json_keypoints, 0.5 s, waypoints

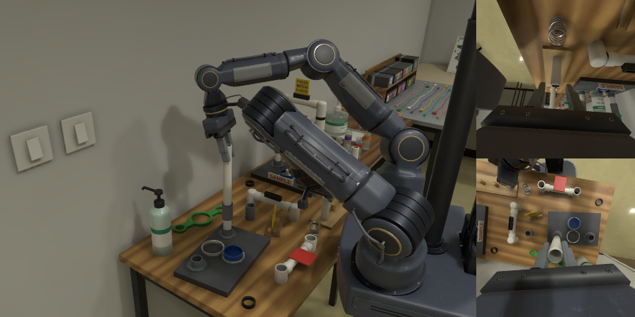R 520 -29 290, -26 0 -96, 0 100 0, 24. L 269 -209 117, -17 -65 -74, 97 -25 0, 41. Base. Camera 106 974 791, 32 -84 -43, -93 -36 1
{"right": {"points": [551.6, -28.9, 405.9, 520.1, -50.7, 290.1, 519.9, -6.6, 290.2]}, "left": {"points": [288.7, -131.2, 206.4, 298.3, -216.9, 117.5, 239.1, -201.5, 117.4]}, "base": [0.0, 0.0, 0.000]}

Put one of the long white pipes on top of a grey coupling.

{"right": {"points": [552.1, -28.3, 396.8, 520.6, -44.4, 281.0, 520.3, -12.5, 281.0]}, "left": {"points": [287.4, -134.7, 202.0, 297.0, -220.4, 113.0, 237.7, -205.1, 112.9]}, "base": [0.0, 0.1, 0.000]}
